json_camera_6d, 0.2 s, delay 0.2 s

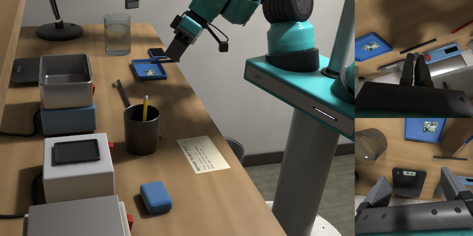R -150 -330 1140, -5 86 50, 54 45 -71, 94. L -12 -168 1091, -57 80 20, -12 16 -98, 7. Camera 1358, 5 -86 -50
{"right": {"position": [-0.150, -0.330, 1.140], "rotation": [0.838, -0.238, 0.491, 0.543, 0.445, -0.712], "gripper": 0.094}, "left": {"position": [-0.012, -0.168, 1.091], "rotation": [0.814, 0.580, -0.006, -0.121, 0.160, -0.980], "gripper": 0.007}}

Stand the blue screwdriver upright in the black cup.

{"right": {"position": [-0.150, -0.330, 1.140], "rotation": [0.838, -0.238, 0.491, 0.543, 0.445, -0.712], "gripper": 0.094}, "left": {"position": [-0.021, -0.177, 1.054], "rotation": [0.774, 0.550, -0.312, -0.341, -0.053, -0.939], "gripper": 0.000}}
